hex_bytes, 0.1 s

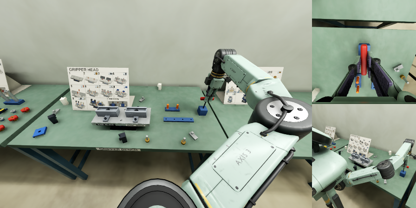R 324 400 520, 0 100 0, 0 0 -100, 15. Base. Head 1 41. Camera 537, 0 65 76, 100 0 0

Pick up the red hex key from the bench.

801800787800800800FF8800800800800800
